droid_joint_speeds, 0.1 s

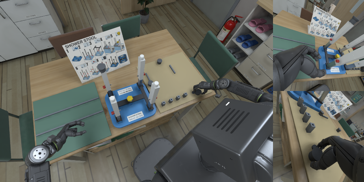R joints 103 124 -135 108 104 -32 -54, 250 -491 774, 0 0 -100, 93 37 0, 44, tips 12 11 104, 20 68 106, 6 67 105, -8 34 55, -18 33 50. L joints 45 78 -48 99 130 -60 26, 462 275 997, -34 -83 -44, -91 17 39, 36, tips 13 -15 104, 19 -63 106, 5 -64 105, -8 -34 55, -18 -33 50. Torso joints 699. Base. Camera 182 183 1683, 35 -31 -88, -63 -77 2

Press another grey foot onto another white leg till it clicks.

[0.00, 0.00, 0.00, 0.00, 0.00, 0.00, 0.00, 0.55, 0.000, 0.011, 0.000, 0.000, -0.015, 0.000, 0.000, -0.017, 0.000, 0.000, 0.000, 0.000, 0.000, 0.000, 0.000, 0.00, 0.00, 0.00, 0.00, 0.00, 0.00, 0.00, 0.55, 0.000, 0.000, 0.000, 0.000, 0.000, 0.000, 0.000, 0.000, 0.000, 0.000, 0.000, 0.000, 0.000, 0.000, 0.000, 0.000, 0.000, 0.000, 0.00]
